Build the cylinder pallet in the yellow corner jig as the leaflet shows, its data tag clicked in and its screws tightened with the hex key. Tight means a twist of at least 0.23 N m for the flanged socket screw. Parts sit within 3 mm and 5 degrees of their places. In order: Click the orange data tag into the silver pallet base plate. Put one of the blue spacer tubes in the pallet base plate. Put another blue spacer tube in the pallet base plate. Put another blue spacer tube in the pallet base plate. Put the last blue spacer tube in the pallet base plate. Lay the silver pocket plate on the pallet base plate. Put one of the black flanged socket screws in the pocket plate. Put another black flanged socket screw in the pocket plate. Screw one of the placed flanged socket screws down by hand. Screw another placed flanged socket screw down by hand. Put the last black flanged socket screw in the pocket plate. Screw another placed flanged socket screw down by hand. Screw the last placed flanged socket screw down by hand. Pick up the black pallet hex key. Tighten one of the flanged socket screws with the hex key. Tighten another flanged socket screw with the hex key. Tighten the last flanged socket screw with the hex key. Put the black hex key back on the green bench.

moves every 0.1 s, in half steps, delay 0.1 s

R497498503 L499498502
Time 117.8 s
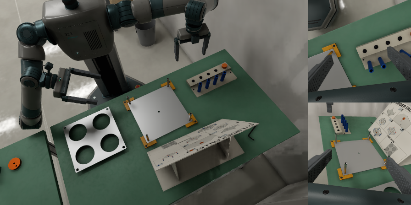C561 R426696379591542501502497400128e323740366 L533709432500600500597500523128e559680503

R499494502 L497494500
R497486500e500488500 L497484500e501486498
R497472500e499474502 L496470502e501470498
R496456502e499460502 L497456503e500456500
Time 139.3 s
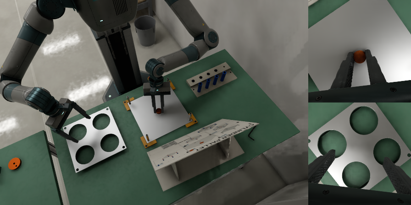C561 R401727344528596491467500406113e315693392 L491751376500594466400500499027e555702453

hold
L501500502
L501496502
L501482502
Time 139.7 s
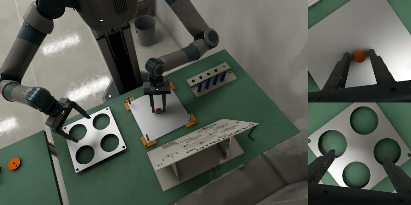C561 R401727344528595491467500406113e315693392 L491750376500594466400500499045e555702452

L504460505
L517434512
L534412524
L555400538500494500500
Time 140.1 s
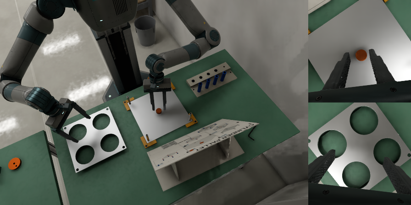C561 R401727344528595491467500406113e315693392 L492743377501594466400500499045e556700451

L572398550500488500495
L592422565500478500500e579434545
L609450577500472500497e588434573
L619478587500468500500e587450600
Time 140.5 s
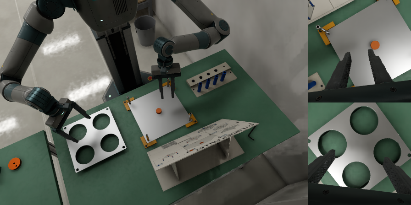C561 R402727344528595491467500406113e315693392 L503728384502594465400500493040e567691455

L623492591500468500500e575468617
L623500591500468500500e565474627
L622500587499468498500e557470631
L614510576499468498500e545472622
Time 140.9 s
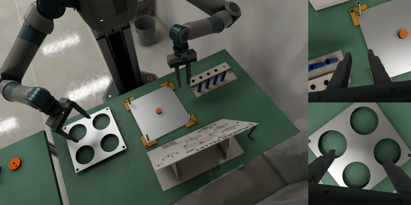C561 R402727344528595491467500406113e314693392 L527725401510594466404500471038e581683475

L598522560499468498500
L569532535499472498500
L541536513499478498500
L520526502499488498500
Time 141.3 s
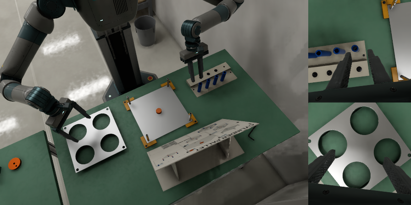C561 R402727345528595491467500406113e315693392 L543729411517593467411500454038e587680494

L506514501499494498500
hold
hold
hold
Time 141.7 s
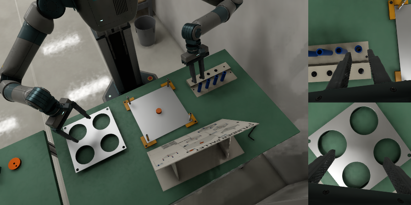C561 R402727344528596491467500406113e315693392 L544732411518593468413500450038e587681496

hold
hold
L498498501
hold
L498498501
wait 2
L505508496
L508520491
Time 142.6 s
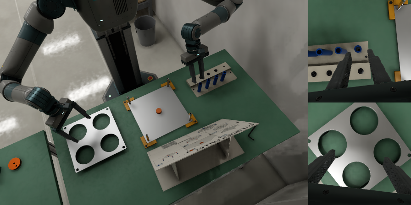C561 R402727344528596491467500406113e315693392 L544732411518593468413500451038e587681496

L513536484
L515546483
L513544484
L509534488
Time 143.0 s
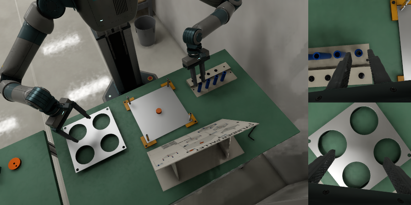C561 R402727344528596491467500406113e315693392 L546737408518593468413500451038e586683496

L503520495
hold
hold
hold
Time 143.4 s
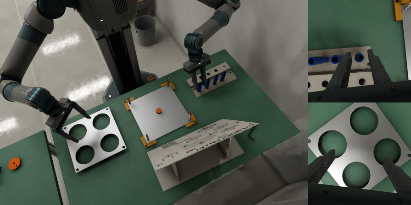C561 R402727344528596491467500406113e315693392 L547742406518593468413500450038e585685496

L500498503500500500462
hold
hold
hold
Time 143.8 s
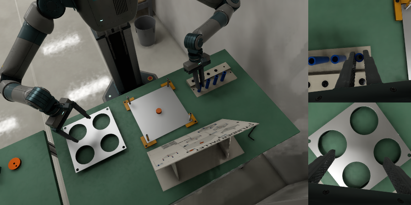C561 R402727344528596491467500406113e315693392 L547742406518593468413500451018e585685496

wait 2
L498478501
L498452501
L499416498
L491392492e513456459
L466386466500504500500
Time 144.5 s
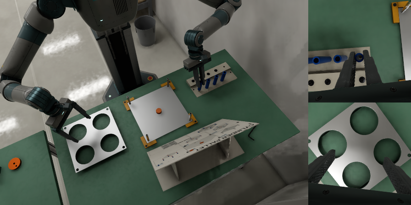C561 R402727344528596491467500406113e315693392 L547735406518593468413500450018e586683495

L434402440501510502500
L407438411503518500500
L393470396503524500500
L384490388500526500500e437500356
